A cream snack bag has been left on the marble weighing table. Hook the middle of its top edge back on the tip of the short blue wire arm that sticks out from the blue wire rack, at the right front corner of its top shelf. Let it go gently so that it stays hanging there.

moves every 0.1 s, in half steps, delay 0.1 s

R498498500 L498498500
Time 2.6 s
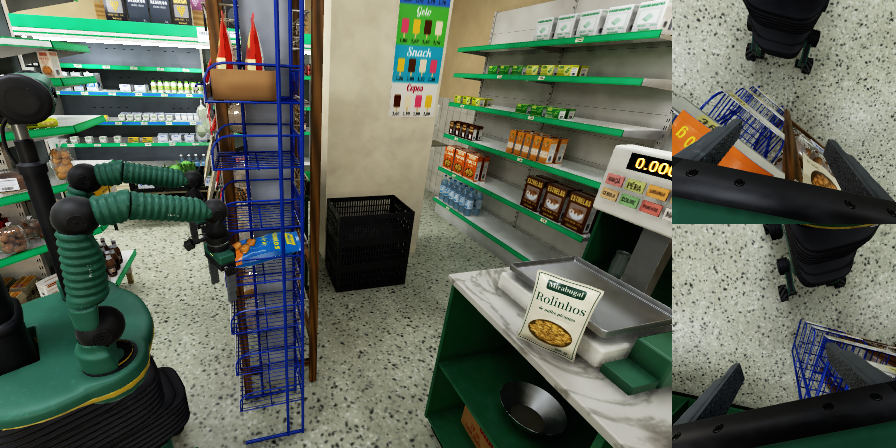C524 R415660472500600500433500574110e352579427 L372660541500600500433500574110e302583507

R498494500 L498494498
R498482500e500486500 L498484498e500486500
R498470498e500472500 L498470498e500472500
R498458498e500460500 L498458500e502462500
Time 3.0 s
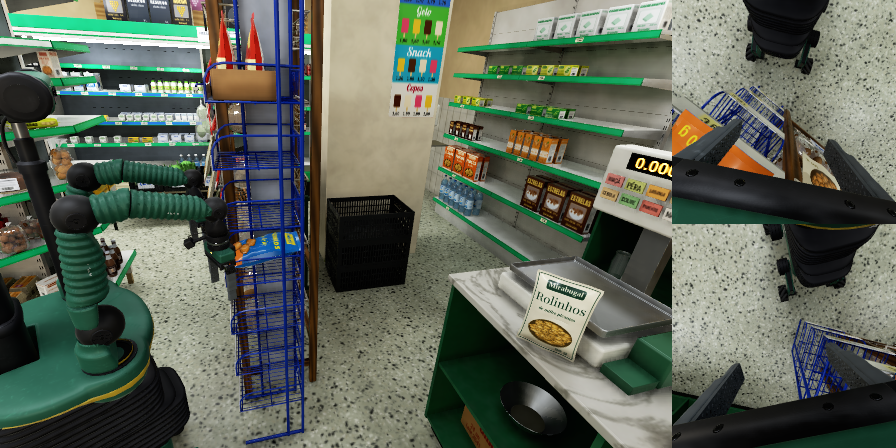C524 R415658472500600500433500574110e352579427 L373658541500600500433500574110e302582507

R498448498e500458500 L498448500e502458500
R498444500e500456500 L498446500e500456500
R498448500e500456500 L498448500e500458502
R498454500e502458500 L498454500e500458502
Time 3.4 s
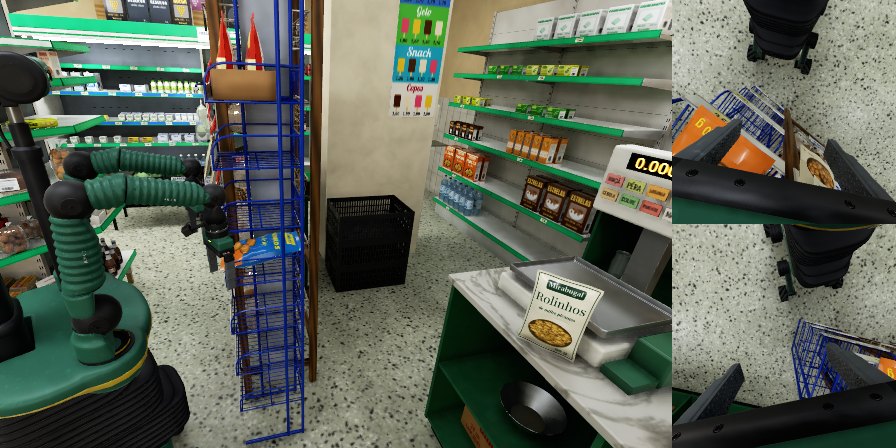C524 R415648472500600500433500574110e352570427 L373648541500600500433500574110e302573507

R498456498e502458500 L498456498e500458500
R498456500e500458502 L498456498e500458500
R498456498e500458502 L498456498e500458500
R498456500e500458500 L498456500e502458500
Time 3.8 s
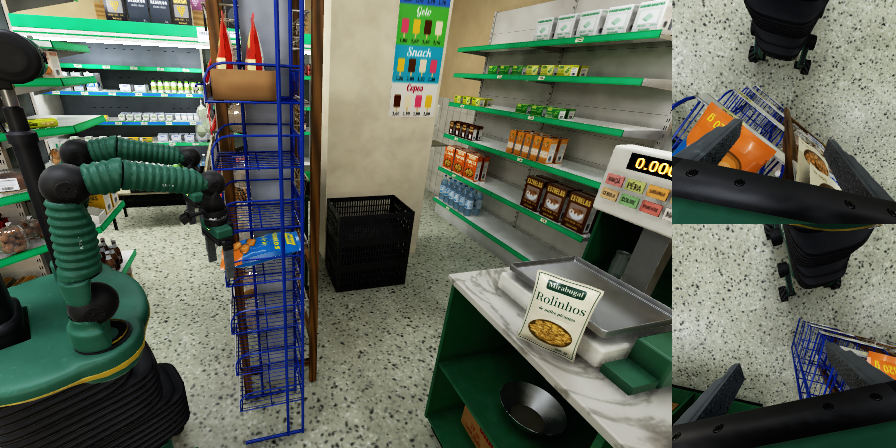C524 R415639472500600500433500574110e352561427 L372639541500600500433500574110e302564507

R496456500e500458500 L498456500e502458500
R498456498e500458500 L498456498e500458500
R498456498e502458500 L498456500e500458502
R498456500e502458502 L498456500e500458502
